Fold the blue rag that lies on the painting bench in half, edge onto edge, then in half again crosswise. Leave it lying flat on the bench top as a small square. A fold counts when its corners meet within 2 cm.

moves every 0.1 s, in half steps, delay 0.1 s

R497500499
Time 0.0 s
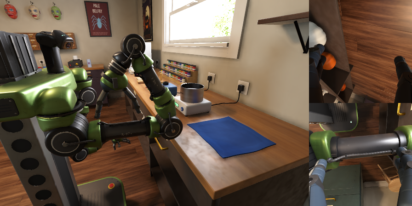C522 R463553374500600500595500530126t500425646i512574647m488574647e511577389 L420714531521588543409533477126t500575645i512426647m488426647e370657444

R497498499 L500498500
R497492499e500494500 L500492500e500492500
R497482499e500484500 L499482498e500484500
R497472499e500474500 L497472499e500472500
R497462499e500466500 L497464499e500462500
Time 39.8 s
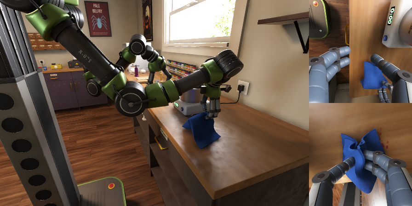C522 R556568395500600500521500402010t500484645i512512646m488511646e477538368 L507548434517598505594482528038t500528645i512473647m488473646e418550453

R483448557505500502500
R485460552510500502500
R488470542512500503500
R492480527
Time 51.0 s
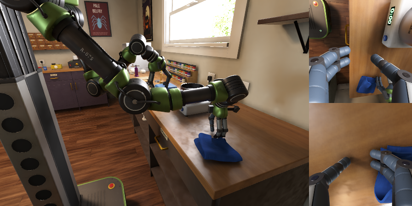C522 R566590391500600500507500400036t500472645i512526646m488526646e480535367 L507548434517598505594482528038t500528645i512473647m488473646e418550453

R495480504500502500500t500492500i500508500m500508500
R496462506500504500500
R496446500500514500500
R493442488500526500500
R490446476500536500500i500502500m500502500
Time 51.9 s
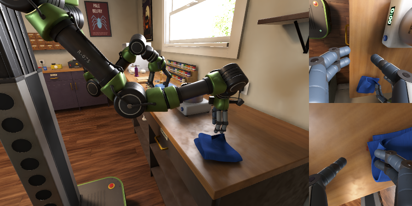C522 R565579387500600500484500401052t500465645i512534646m488534646e476539365 L507548434517598505594482528038t500528645i512473647m488473646e418550453

R485488461500550500500
R483490461500550500500
R485492461499550498500
R484494463499550498500
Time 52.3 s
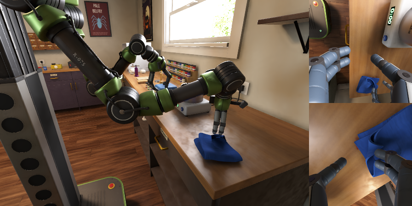C522 R563577381500600500459500409052t500465645i512534646m488534646e471542363 L507548434517598505594482528038t500528645i512473647m488473646e418550453

R484496463500550500500
R482498464500550500500
R483500466500550500500
R482502469498548501500
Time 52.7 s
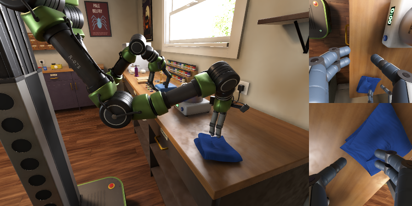C522 R561577375500600500436500423052t500465645i512534646m488534646e466545362 L507548434517598505594482528038t500528645i512473647m488473646e418550453

R484504472498544501500
R486504478497536499500
R488504483499528498500
R491502489499518498500
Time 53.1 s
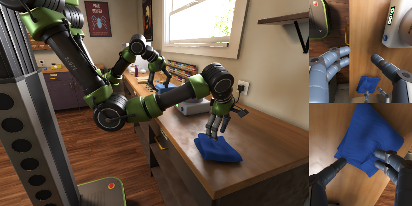C522 R558577371500600500419500441052t500465645i512534646m488534646e462547361 L507548434517598505594482528038t500528645i512473647m488473646e418550453

hold
hold
hold
hold
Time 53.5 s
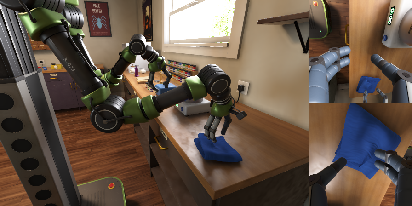C522 R558578369500600500415500447052t500465645i512534646m488534646e460548361 L507548434517598505594482528038t500528645i512473647m488473646e419550453

hold
R498502505
R499504509
R498508512502500499500
R499510509
R499512507
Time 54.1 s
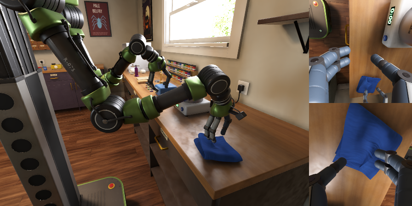C522 R558579370500600500415500447052t500465645i512534646m488534646e460548361 L507548434517598505594482528038t500528645i512473647m488473646e418550453

R497514503
R497514503
R496514502
R498514501
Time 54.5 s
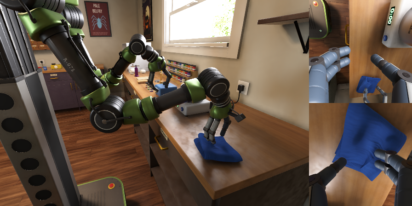C522 R558581370500600501415501448052t500465645i512534646m488534646e459549361 L507548434517598505594482528038t500528645i512473647m488473646e418550453

R498514501
R498514501
R498514501
R498512501
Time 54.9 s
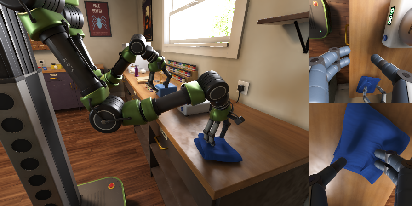C522 R558583370500600501415501447052t500465645i512534646m488534646e458549361 L507548434517598505594482528038t500528645i512473647m488473646e418550453

R498512501
R498510501
R496508502
R496506502
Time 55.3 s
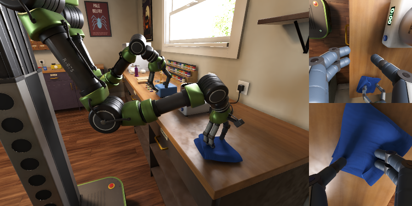C522 R558586370500600501415501447052t500465645i512534646m488534646e458549361 L507548434517598505594482528038t500528645i512473647m488473646e418550453

R496506502
R498506501
R498506501
R498506501
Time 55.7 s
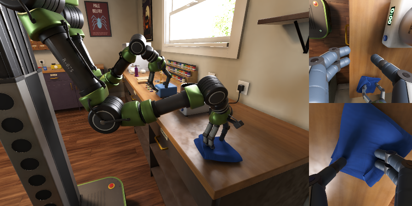C522 R558587370501600501415501448053t500465645i512534646m488534646e458549361 L507548434517598505594482528038t500528645i512473647m488473646e418550453

R498506501
R498498501
hold
Rm500500501
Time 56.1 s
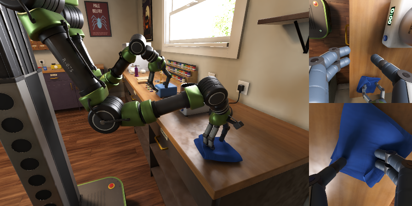C522 R558587370501600501415501448053t500465645i512534646m488535646e458549361 L507548434517598505594482528038t500528645i512473647m488473646e419550453

hold
Rt500499501
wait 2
R496500502498500501500
R498502501497500503500i500500501
Rt500499500
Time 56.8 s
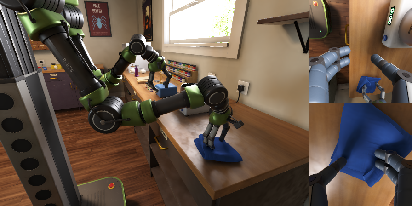C522 R558587370500600500415500448053t500464646i512534646m488534647e458549361 L507548434517598505594482528038t500528645i512473647m488473646e419550453

Rm500501500
hold
Ri500501500
Rt500499500
Rt500499499
Rt500492500
Rt500490501
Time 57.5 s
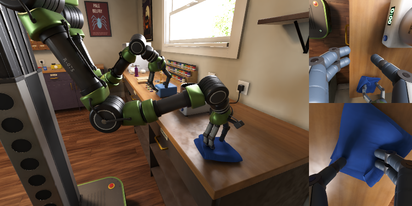C522 R558587370499600499415499447053t500464646i512534647m488534647e459549362 L507548434517598505594482528038t500528645i512473647m488473646e419550453

Rt500490501
Rt500492500
Rt500494499
hold
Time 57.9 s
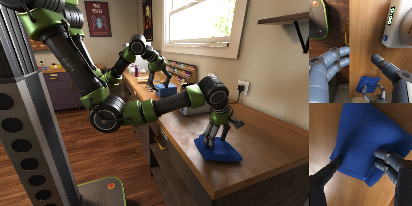C522 R558587370499600499415499448061t500456646i512534647m488534647e459549362 L507548434517598505594482528038t500528645i512473647m488473646e419550453

hold
R496500502
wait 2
R498496501 L509504490491498499500
R498492501 L521512478482498499500
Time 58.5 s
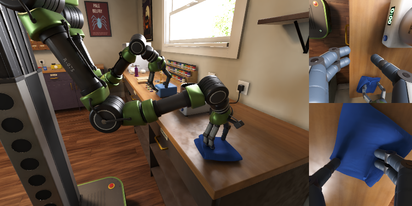C522 R558587370499600499415499448064t500452645i512534647m488534647e459549362 L507548434517598505594482528038t500528645i512473647m488473646e419550453

R498488501 L536520463471496497500
R496484502 L547528452463496496500
R496480502 L556534443456496495500
R496476502m500501499 L563540438451494493500
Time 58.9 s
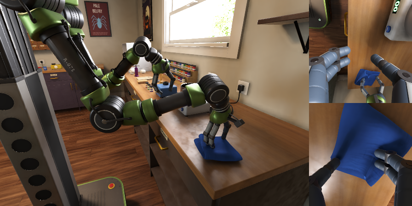C522 R558586371499600499415499448066t500452645i512535647m488535647e459549362 L512551428518598491594486532038t500528645i512473647m488473646e420550453

R498476501 L566546435449494492500
R498474501 L570552435448494490500
R499476498 L573558436449494487500
R499478498 L565554444456494488500
